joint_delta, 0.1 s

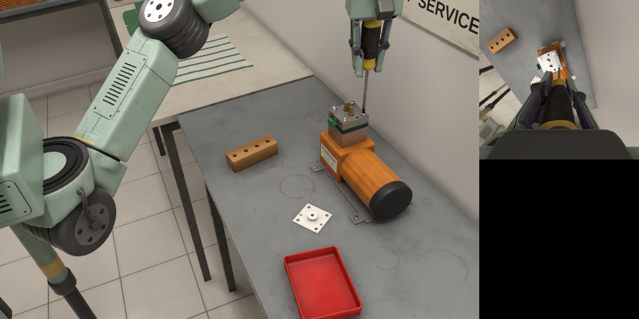R joints -39 123 86 58 -117 -109 -94, 798 49 271, 0 0 -100, 93 -36 0, 24. Torso joints 618. Base. Camera 375 -552 665, 19 74 -64, 93 -34 -11

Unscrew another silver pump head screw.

R501498503499497500196476 B500500500
